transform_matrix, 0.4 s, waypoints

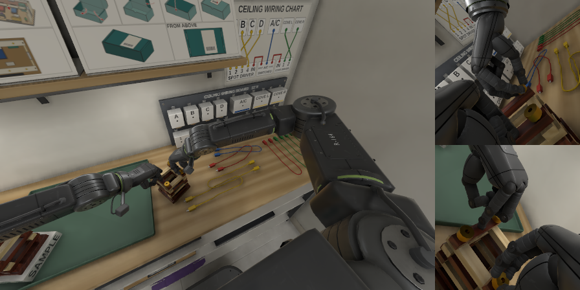R 475 -47 124, 0 0 -100, 73 68 0, 5, tips 7 29 103, 23 42 103, 7 51 105, -9 36 47, -18 35 43. L 471 33 117, 17 -31 -93, -44 83 -36, 0, tips 18 -37 67, 14 -42 105, 5 -37 63, -8 -34 55, -19 -33 50. Base. Head -25 44. Camera 122 -33 570, 65 -30 -69, -42 -91 0
right matrix: -0.683 0.730 0.005 0.475 0.730 0.683 0.000 -0.047 -0.003 0.004 -1.000 0.124; gripper: 0.005; thumb: 0.007 0.029 0.103; index: 0.023 0.042 0.103; middle: 0.007 0.051 0.105; ring: -0.009 0.036 0.047; little: -0.018 0.035 0.043
left matrix: -0.884 -0.437 0.168 0.471 -0.468 0.827 -0.313 0.033 -0.002 -0.355 -0.935 0.117; gripper: 0.000; thumb: 0.018 -0.037 0.067; index: 0.014 -0.042 0.105; middle: 0.005 -0.037 0.063; ring: -0.008 -0.034 0.055; little: -0.019 -0.033 0.050
base: 0.000 0.000 0.000
head: -0.435 0.767

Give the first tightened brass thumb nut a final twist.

right matrix: -0.540 0.842 0.000 0.477 0.842 0.540 0.001 -0.046 0.001 0.000 -1.000 0.124; gripper: 0.000; thumb: 0.020 0.062 0.085; index: 0.016 0.030 0.097; middle: 0.004 0.030 0.093; ring: -0.009 0.036 0.046
left matrix: -0.883 -0.442 0.157 0.473 -0.469 0.831 -0.297 0.032 0.001 -0.337 -0.942 0.102; thumb: 0.018 -0.037 0.068; index: 0.012 -0.053 0.107; middle: 0.005 -0.037 0.062; ring: -0.009 -0.034 0.056; little: -0.019 -0.032 0.050
base: 0.000 0.000 0.001
